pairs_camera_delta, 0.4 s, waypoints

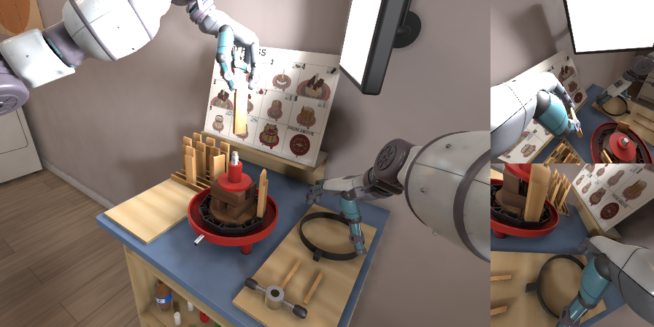R 216 152 679, -5 88 47, -34 -45 82, 119, tips 22 -38 136, 30 153 137, 6 153 138. L -9 -201 680, 9 97 21, -90 17 -41, 13, tips 21 -35 153, 24 -81 155, 9 -55 79. Base. Camera 489, 5 -88 -47

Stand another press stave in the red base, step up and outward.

R: position x=+0 y=+0 z=+0 thumb thumb_x=+0 thumb_y=+0 thumb_z=+0 index index_x=+0 index_y=+0 index_z=+0 middle middle_x=+0 middle_y=+0 middle_z=+0 | L: position x=+16 y=+58 z=-11 rotation rx=-1.7 ry=+24.8 rz=+12.8 grip=-13 thumb thumb_x=+2 thumb_y=-17 thumb_z=-5 index index_x=+2 index_y=+16 index_z=-5 middle middle_x=+0 middle_y=+0 middle_z=+0 | base forward=+0 left=+0 turn_left=+0.0
